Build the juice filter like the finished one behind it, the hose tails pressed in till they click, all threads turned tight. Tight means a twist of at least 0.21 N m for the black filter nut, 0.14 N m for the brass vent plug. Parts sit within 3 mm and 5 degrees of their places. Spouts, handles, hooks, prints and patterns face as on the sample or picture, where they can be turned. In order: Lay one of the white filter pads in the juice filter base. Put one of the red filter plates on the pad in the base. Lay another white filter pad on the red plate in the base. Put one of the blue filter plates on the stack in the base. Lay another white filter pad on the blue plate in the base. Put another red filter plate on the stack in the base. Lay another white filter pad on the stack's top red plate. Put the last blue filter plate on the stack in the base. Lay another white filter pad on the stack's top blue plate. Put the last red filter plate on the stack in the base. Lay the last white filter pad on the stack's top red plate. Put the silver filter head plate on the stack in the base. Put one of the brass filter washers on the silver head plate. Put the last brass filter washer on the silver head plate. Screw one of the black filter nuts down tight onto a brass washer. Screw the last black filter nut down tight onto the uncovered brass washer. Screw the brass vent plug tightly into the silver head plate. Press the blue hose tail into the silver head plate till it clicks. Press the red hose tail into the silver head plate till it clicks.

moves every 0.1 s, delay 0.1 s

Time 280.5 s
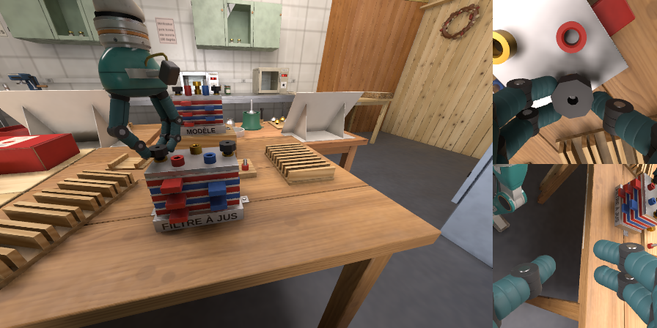C527 R573491244430567524472443577030t500476645i512523647m488523646e615511184 L461524322500600500453500412022t500520645i512478647m488483646e395437300 E528527

L500499500t500502500i500498500m500498500
L500498500t500503500i500497500m500497500
L500495500500501500500t500503500i500497500m500496500
L500491500t500505500i500495500m500493500
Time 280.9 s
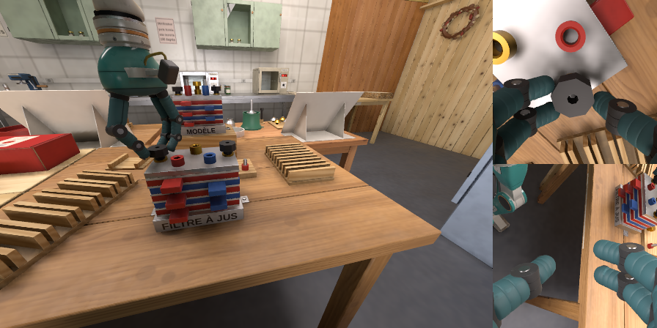C527 R573491244430567524472443577030t500476645i512523647m488523646e615511184 L461524322500600500451500413027t500523645i512476647m488480646e394437300 E528527

L500489499t500505500i500498499
L500488499m500495500
L501488501500499500500t500499500i500501500m500499501
L503489505500493500500t500494499i500504500m500504500
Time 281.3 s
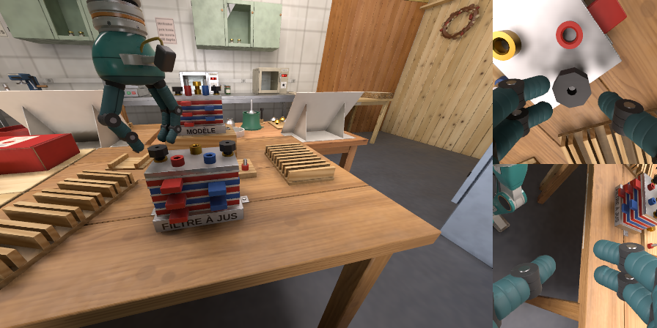C527 R573491244430567524472443577030t500476645i512523647m488523646e615511184 L461519322500600500451500413037t500528645i512473646m488474646e393436299 E528527

L505491508500485500500t500498500i500503500m500502500
L508494512500474500500t500492498i500506498m500506498
L509496515499465500500t500501500i500501500m500499500e513494508
L509498516499460500500t500502501i500499501m500499501e514494508
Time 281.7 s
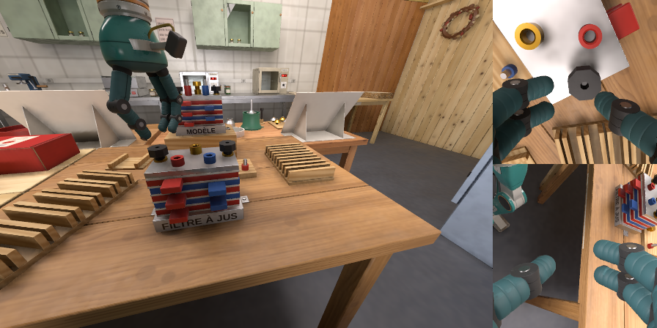C527 R573491244430567524472443577030t500476645i512523647m488523646e615511184 L463516325500600501471501404030t500524645i512476646m488477646e395435300 E528527

L510499516500457500500i500498501m500498501e514496508
L510501515500456500500e514497508
L510501516500456500500
L509502516500456500500
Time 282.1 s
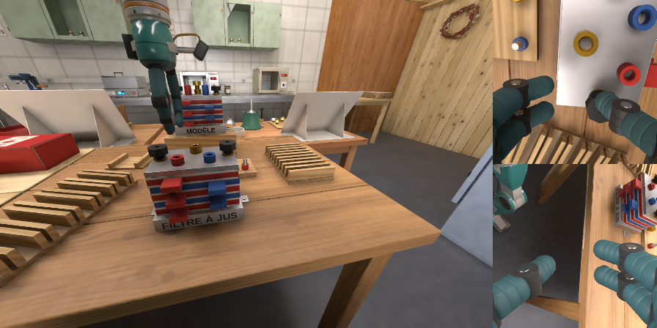C527 R573491244430567524472443577030t500476645i512523647m488523646e615510184 L467515332500600500532500405032t500525646i512476647m488476647e401433303 E528527

L509504515500457500500
L510504515500457500500
L510505515500456500500e516497507
L509506515500456500500e517495506
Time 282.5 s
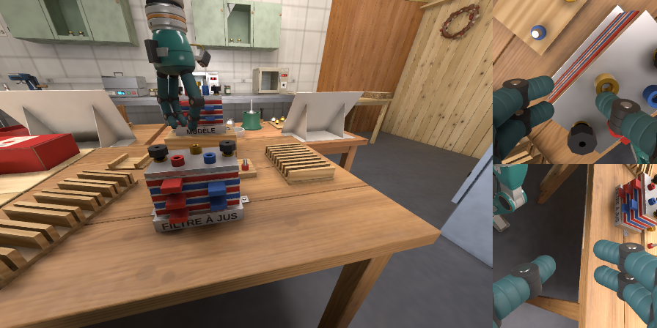C527 R573491244430567524472443577030t500476645i512523647m488523646e615511184 L471517339500600500582500443032t500525646i512476647m488476647e407433307 E528527

L509506515501456500500
L509508514500456500500
L508509514500456500500
L508509514500457500500
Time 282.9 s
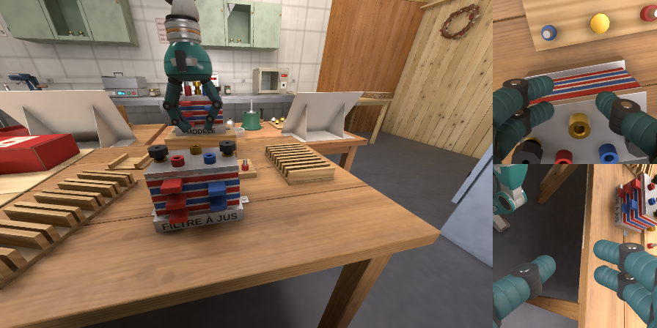C527 R573491244430567524472443577030t500476645i512523647m488523646e615511184 L475520345500600500600500505032t500525646i512476647m488476647e415432310 E528527

L508510513500457500500
L507512512500456500500e517501506
L506513511500456500500e517500505
L506514510500456500500e516502505
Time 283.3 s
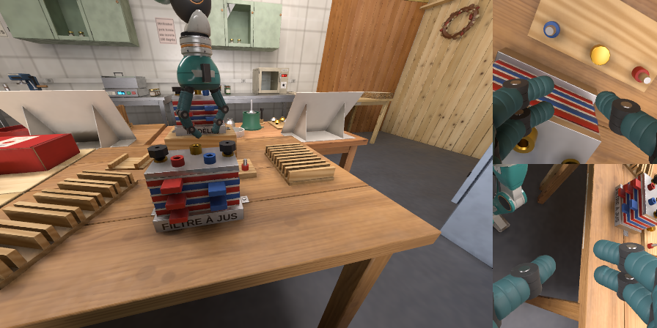C527 R573491244430567524472443577030t500476645i512523647m488523646e615511184 L478524350499600500577501564032t500525646i512476647m488476647e422433313 E528527

L506514509500456500500e515503504
L505517507500456500500
L504516507500456500500e508510505
L502518505500458500500e504512505
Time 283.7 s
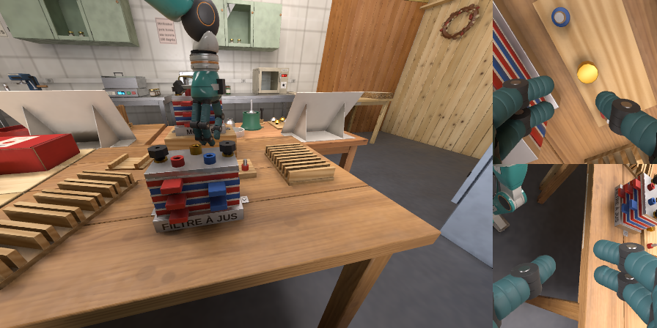C527 R573491244430567524472443577030t500476645i512523647m488523646e615511184 L481531354500600500522500597032t500525646i512476647m488476647e428435315 E528527

L502518504500461500500e507508504
L502515503500470500500
L501514501500479500500
L500508501500489500500
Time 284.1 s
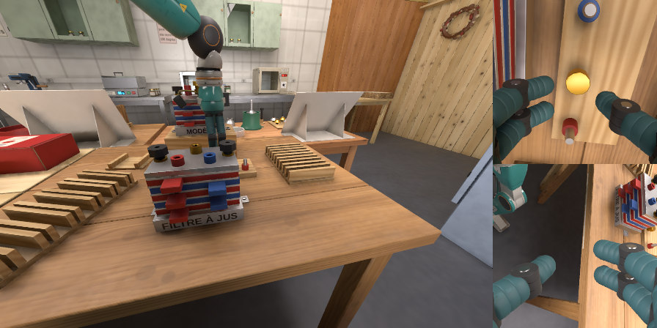C527 R573491244430567524472443577030t500476645i512523647m488523646e615511184 L482537356500600500472500596032t500525646i512476647m488476647e432439317 E528527

L500503501
hold
hold
L501506501
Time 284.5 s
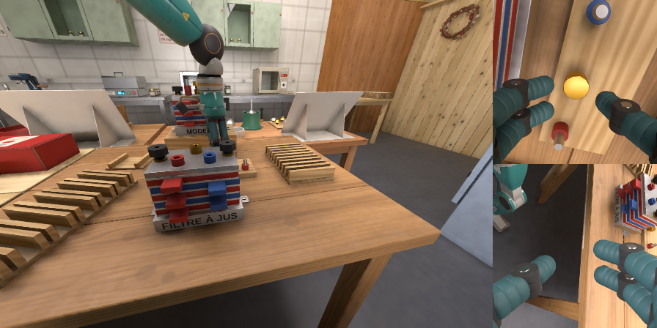C527 R573491244430567524472443577030t500476645i512523647m488523646e615511184 L482540356499600500459500591032t500525646i512476647m488476647e433440317 E528527

L501513503501500499500
L502519504
L502520504
L501519502
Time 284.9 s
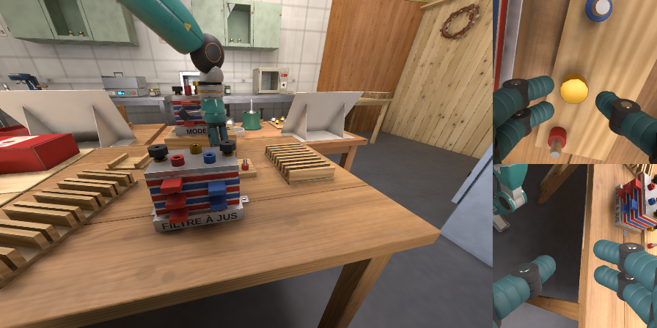C527 R573491244430567524472443577030t500476645i512523647m488523646e615511184 L482545357500600500459500591032t500525646i512476647m488476647e434442318 E528527

L500516501
L500509500
L500503500
hold
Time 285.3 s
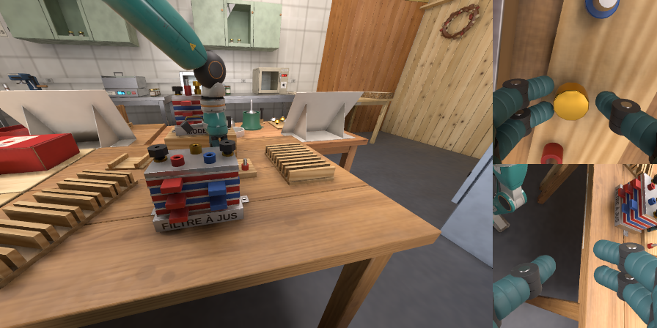C527 R573491244430567524472443577030t500476645i512523647m488523646e615511184 L483551358500600500459500591032t500525646i512476647m488476647e436447319 E528527

Lt500495500i500504500m500504500
Lt500494500i500505500m500505500
Lt500494500i500505500m500505500
Lt500495500i500505500m500505500
Lt500494498i500504499m500505499
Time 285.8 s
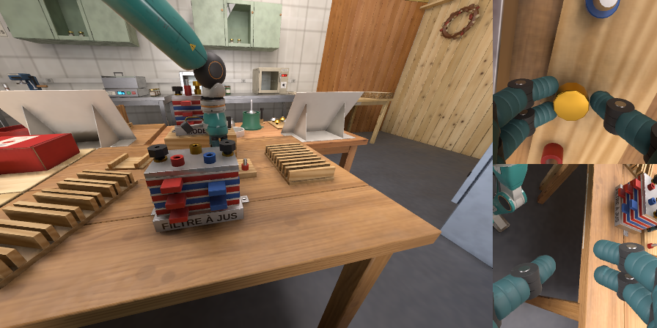C527 R573491244430567524472443577030t500476645i512523647m488523646e615511184 L483552358500600500459500591023t500520646i512480647m488479647e436447319 E528527

Lt500485493i500511496m500512496
Lt500480491i500514495m500515494
Lt500483492i500513495m500514494
Lt500483493i500514495m500515494
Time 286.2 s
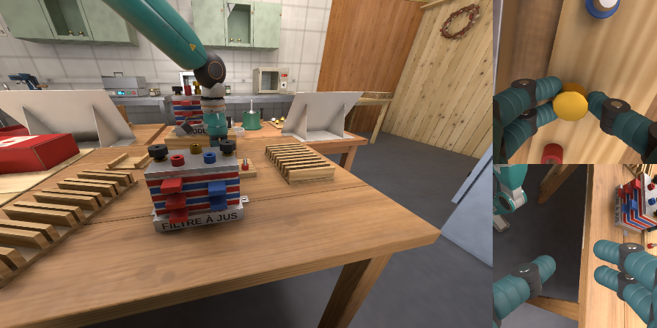C527 R573491244430567524472443577030t500476645i512523647m488523646e615511184 L483552358500600500459500591018t500517645i512482646m488481647e436447319 E528527

Lm500515495
hold
L500498500
L500492500
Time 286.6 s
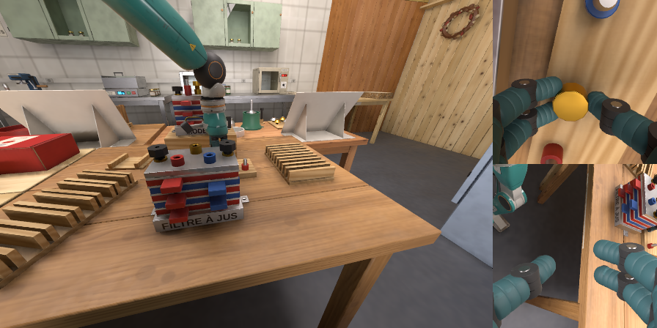C527 R573491244430567524472443577030t500476645i512523647m488523646e615511184 L483552358500600500459500591018t500517645i512482646m488481646e436447319 E528527

L500485500500499500500
L500478499500495500500
L500472498499489500500
L499463495499481500500t500481492i500515495m500517494e487482493
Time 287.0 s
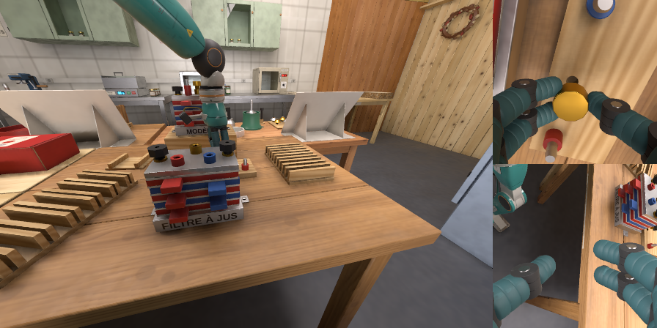C527 R573491244430567524472443577030t500476645i512523647m488523646e615511184 L483544357500600501454500589018t500517645i512482646m488481647e434443318 E528527

L497457491499474500500t500479491i500517494m500519493
L495455483500470500500e477475487
L493458475499468500500t500480491i500516494m500518493e475477486
L491462467499467500500i500515494m500517493
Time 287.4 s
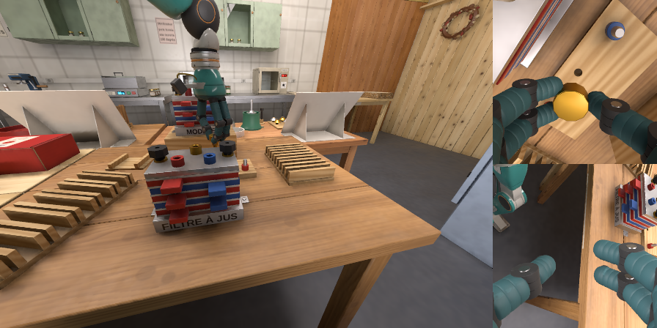C527 R573491244430567524472443577030t500476645i512523647m488523646e615511184 L481527352500600501424500565017t500517645i512483646m488482646e427434314 E528527

L489469461499468500500t500481492e472480482
L488479458499469500500e470490484
L489487460499471500500t500482492i500514495m500516494
L492497470499477500500
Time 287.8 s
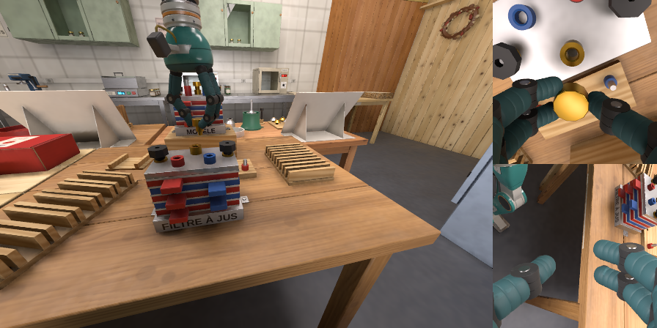C527 R573491244430567524472443577030t500476645i512523647m488523646e615511184 L476515336501600501403500524018t500517645i512483646m488482646e415426307 E528527

L495504482499485500500
L498504492499492500500
L500501497
L500500499
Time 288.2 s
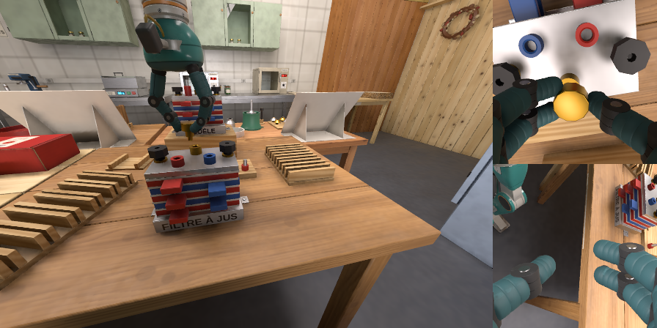C527 R573491244430567524472443577030t500476645i512523647m488523646e615511184 L474515329501600500400501504018t500517645i512483646m488482646e410425304 E528527

hold
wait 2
L501501502
L501502503500500501500
L501503503
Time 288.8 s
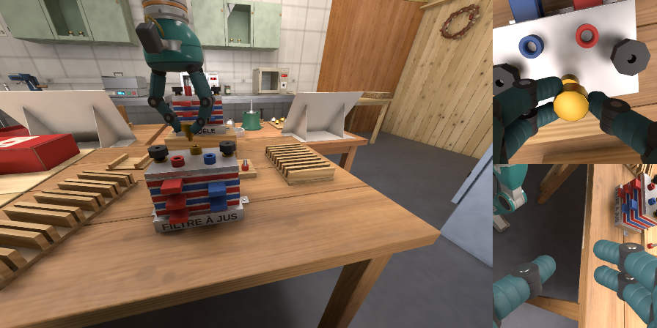C527 R573491244430567524472443577030t500476645i512523647m488523646e615511184 L474516329501600500400501504018t500517645i512483646m488482646e410426304 E528527

L502503503
L502503504
L501503504
L501504502
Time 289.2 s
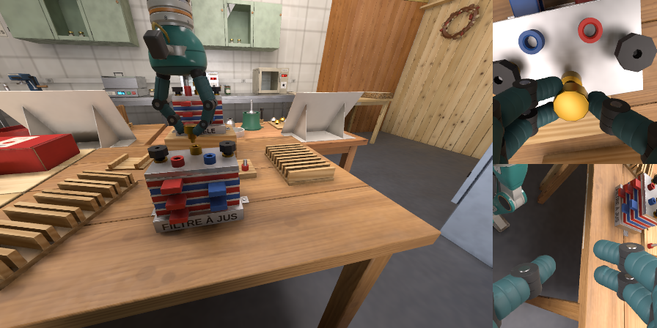C527 R573491244430567524472443577030t500476645i512523647m488523646e615511184 L475517331500600500400500505018t500517645i512483646m488482646e412426305 E528527

L501504501
L500504501
L500505500
L500505500
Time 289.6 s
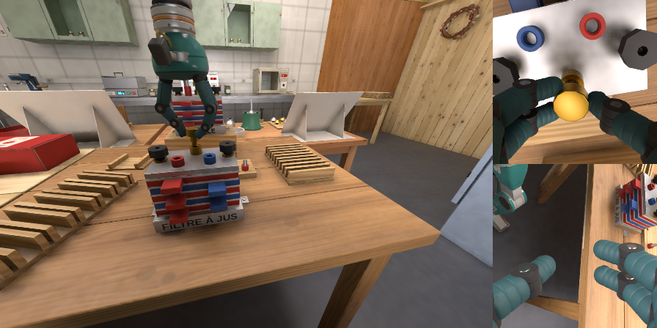C527 R573491244430567524472443577030t500476645i512523647m488523646e615511184 L475519331500600500400500505018t500517645i512483646m488482646e412427306 E528527

L500504500
hold
hold
L500501500500521500500
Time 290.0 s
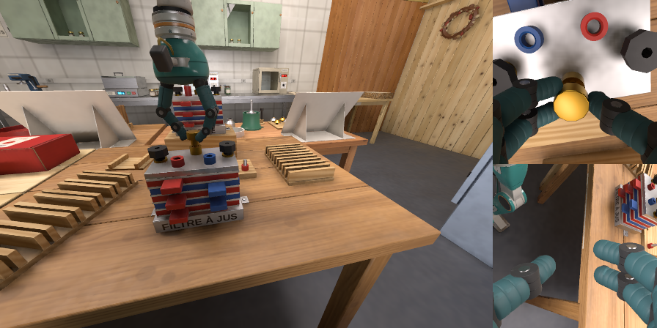C527 R573491244430567524472443577030t500476645i512523647m488523646e615511184 L475520331500600500400500505018t500517645i512482646m488482646e413427307 E528527

L500501501500544501500
L500501501501554501500e500504502
L500501500501556500500
L500501500500556500500
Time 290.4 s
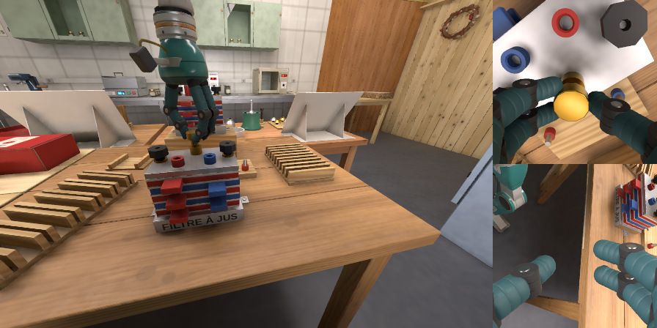C527 R573491244430567524472443577030t500476645i512523647m488523646e615511184 L476520332500600500415499553018t500517645i512483646m488482646e412428307 E528527

L500501499500557500500e499506502
L500501499500558500500
L500501498500557501500
L500501498501557501500e500502501
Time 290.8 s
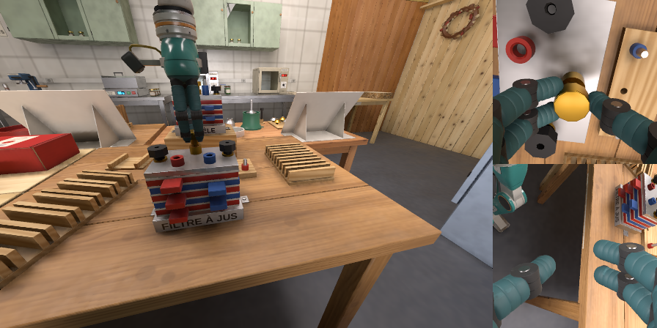C527 R573491244430567524472443577030t500476645i512523647m488523646e615511184 L476520332500600500482500598018t500518645i512483646m488482646e411431307 E528527

L500501498500557500500
L500501498500557500500
L499501498500557500500
L499501497500556500500e498502500
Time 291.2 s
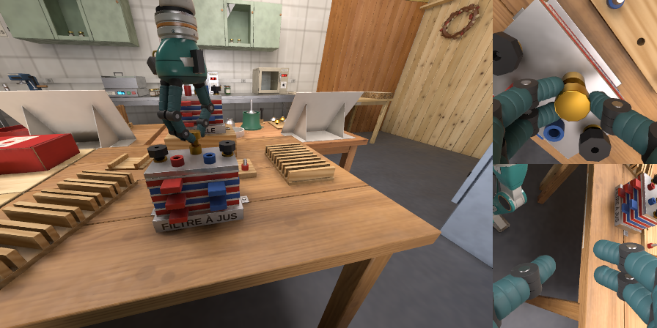C527 R573491244430567524472443577030t500476645i512523647m488523646e615511184 L476520332500600500561500580018t500518645i512483646m488483646e410432308 E528527

L498501497500557501500
L498501497500557501500
L498501497500557500500
L497501498500557500500e498503500
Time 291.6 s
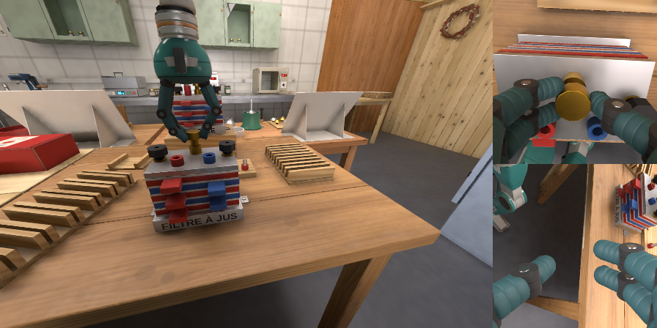C527 R573491244430567524472443577030t500476645i512523647m488523646e615511184 L476520331499600500600501509018t500518645i512484646m488483646e410434309 E528527

L497501498500556500500
L497501498500556501500
L496501498500557501500e497503500
L496501498500557500500e498501499
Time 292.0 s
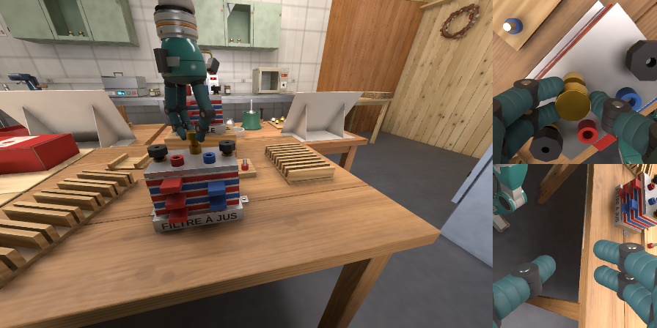C527 R573491244430567524472443577030t500476645i512523647m488523646e615511184 L476520331500600500574500433018t500518645i512484646m488483646e409436309 E528527

L496501499500557500500
L496501499500557501500
L496501500500557501500
L496501500500557501500e499502500
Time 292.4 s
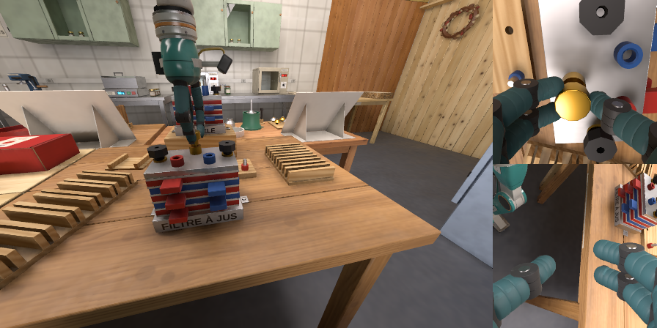C527 R573491244430567524472443577030t500476645i512523647m488523646e615511184 L476520331500600501499501400018t500518645i512483646m488483646e408437309 E528527

L496501500500556501500e499502500
L497501501500551501500e498502500
L497501501499543500500t500486494i500510496m500511496
L497501501500525500500t500495499i500504499m500504499
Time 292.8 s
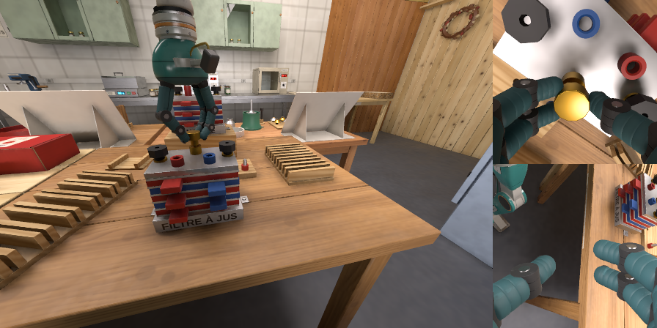C527 R573491244430567524472443577030t500476645i512523647m488523646e615511185 L476520331500600501428500431018t500518645i512483646m488482646e407438309 E528527

L497501501500507500500t500501500i500499500m500499500
L498501501500493501500t500503500i500499500m500499500
L498501501500482501500t500504500i500498500m500498500
L499501500500466500500t500504500i500497500m500497500e500497499
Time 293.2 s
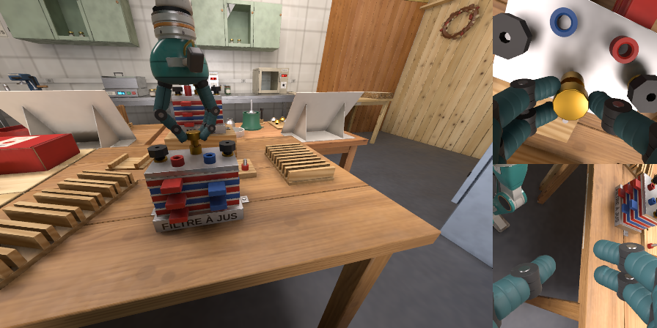C526 R573491244430567524472443577030t500476645i512523647m488523646e615511185 L476520331500600500416500445022t500519645i512480646m488480647e407439309 E528527

L499501500500451500500
L500500500500445500500m500499500
L500500499499443500500e502497500
L501500499500443500500
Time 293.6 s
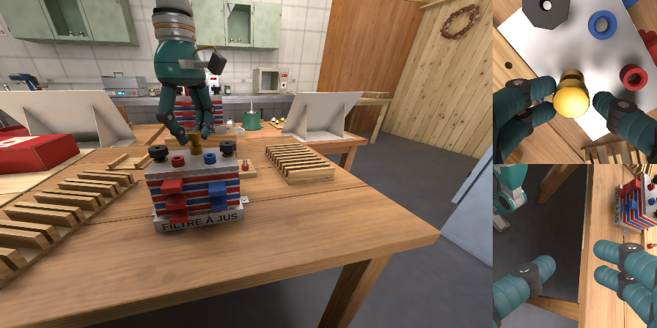C527 R573491244430567524472443577030t500476645i512523647m488523646e615511184 L475521331499600500455500411028t500523645i512477647m488477647e408438309 E528527

L501500500500443500500e502494499
L501499500500443500500
L501500500500444500500t500501500m500499500
L501501500500443500500i500499500
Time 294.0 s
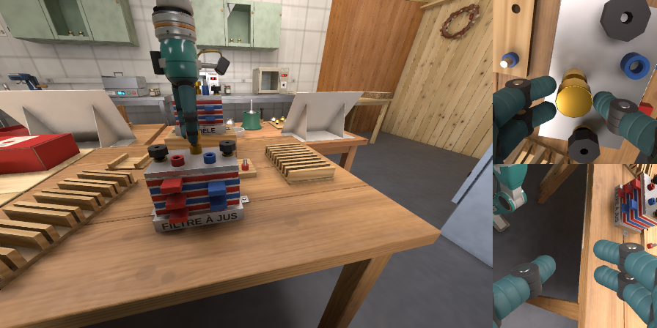C527 R573491244430567524472443577030t500476645i512523647m488523646e615511185 L476521331499600500536500407028t500523645i512477647m488477647e408436309 E528527

L501500500500443500500t500501500e501495499
L500500500500443500500
L500500500500443500500
L500500501500443500500e501496499
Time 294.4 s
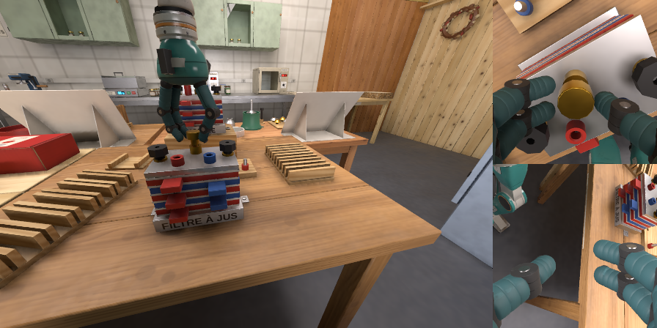C527 R573491244430567524472443577030t500476645i512523647m488523646e615511185 L476521331499600500596501474030t500524645i512477647m488477647e409434309 E528527

L501500501500443500500
L501500501500444500500
L500500501500444500500e502495499
L499500501500443500500
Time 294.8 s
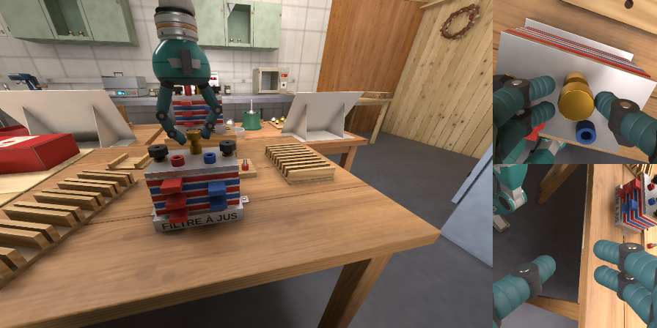C527 R573491244430567524472443577030t500476645i512523647m488523646e615511185 L476521331499600500584500554030t500524645i512477647m488477647e410434308 E528527

L500500500500443500500
L500500500500444500500e503495499
L499500500500444500500
L499500500500443500500
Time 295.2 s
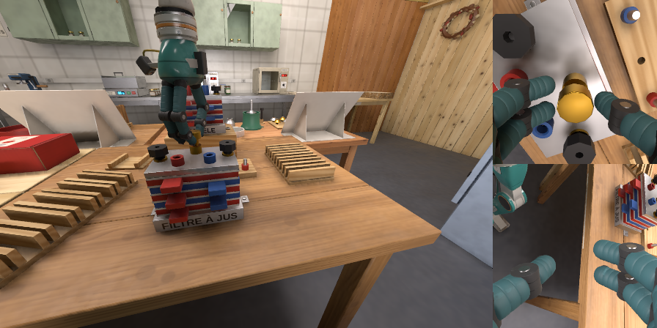C527 R573491244430567524472443577030t500476645i512523647m488523646e615511185 L476521331499600500517500599030t500524645i512477647m488477647e411431308 E528527

L499501500499445500500t500496500i500504500m500504500e503495499
L500500500499452500500i500505500m500505500
L500500500500463500500t500495500i500505500m500505500
L499501500500479500500t500496500i500505500m500505500
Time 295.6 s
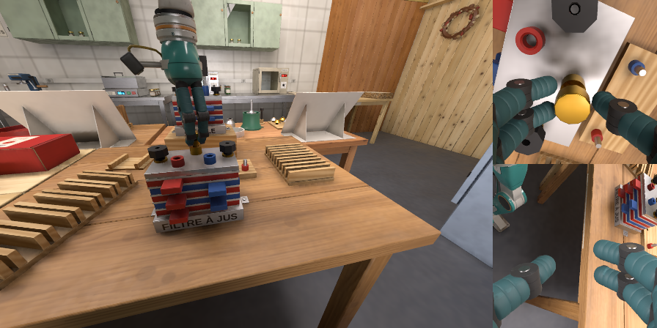C527 R573491244430567524472443577030t500476645i512523647m488523646e615511184 L476521331500600500443500582025t500522645i512479647m488479647e412430307 E528527

L500500500500493500500t500488496i500509497m500510497
Lt500479491i500516494m500518493
Lt500479490i500515493m500518492
L500499500500504500500t500481492i500513495m500517494
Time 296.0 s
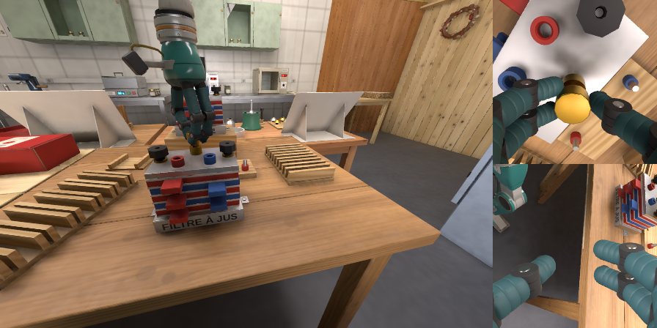C527 R573491244430567524472443577030t500476645i512523647m488523646e615511184 L476521331499600500429500570018t500518645i512484646m488481647e412430307 E528527

L500499500500521500500t500483493i500512496m500515495
L500499500500539500500t500484493i500511496
L501499500500550500500t500484494e497501500
L501500500501553500500t500483493
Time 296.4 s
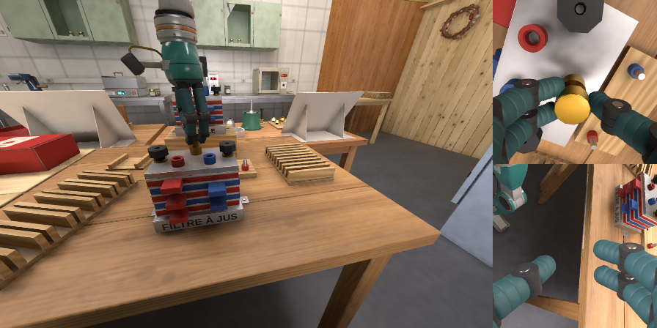C527 R573491244430567524472443577030t500476645i512523647m488523646e615511184 L476521331499600500452500588018t500518645i512484646m488482647e412431308 E528527

L501500499501554500500t500485494i500510497m500514495
L501499499500554500500t500484494
L501500498500554500500t500482492i500511496m500515494e499501500
L500500498500554500500t500480491i500512495m500516494
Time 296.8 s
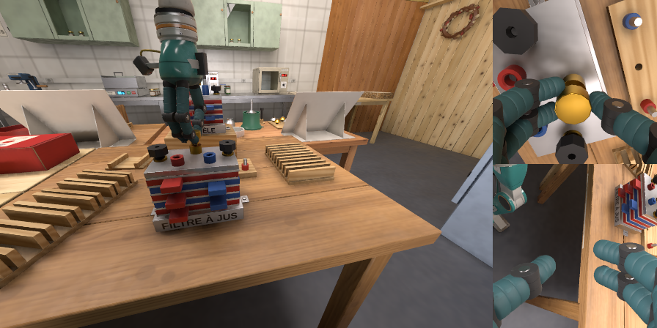C527 R573491244430567524472443577030t500476645i512523647m488523646e615511184 L476521332499600500528500596018t500519645i512484646m488482647e411432308 E528527

L500500498500554500500
L500500497500554500500
L499499497500553500500t500481492i500511496e498503500
L499500497500554501500
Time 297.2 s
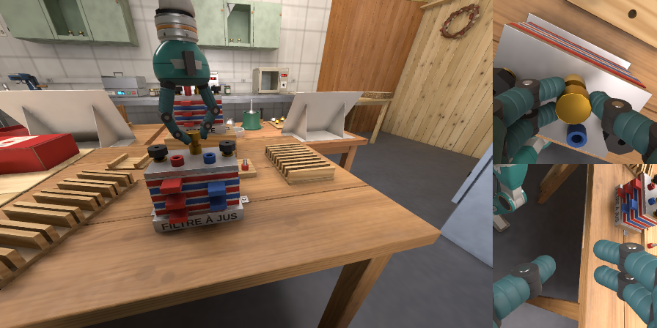C527 R573491244430567524472443577030t500476645i512523647m488523646e615511184 L476521332500600501588500548018t500519645i512485646m488482646e410434308 E528527

L499500497500554501500
L498500497500554501500e498502500
L497500497500553500500t500482492m500514495
L497500497499553501500
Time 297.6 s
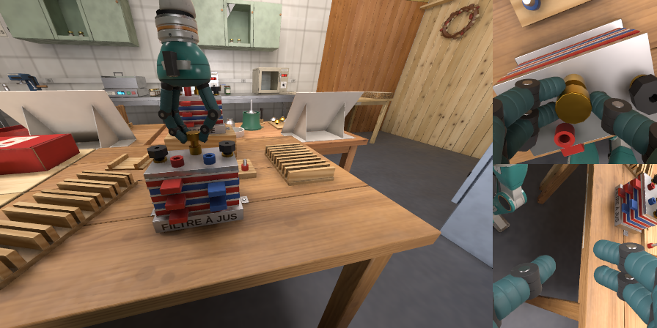C527 R573491244430567524472443577030t500476645i512523647m488523646e615511184 L476521331500600501596500471018t500519645i512485646m488482646e409435309 E528527

L496500497499554501500
L496500497500554501500e496501499
L496500498500554500500e497501499
L495500498500554501500e497501499
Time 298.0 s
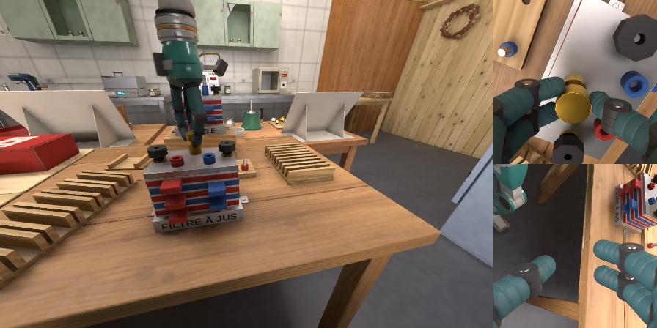C527 R573491244430567524472443577030t500476645i512523647m488523646e615511184 L476521331500600500556500417018t500519645i512484646m488482646e408437309 E528527

L495499499500553501500e497502499
L495500500500553501500e498503500
L495500500500553501500e498503500
L495500501500553501500e497504500
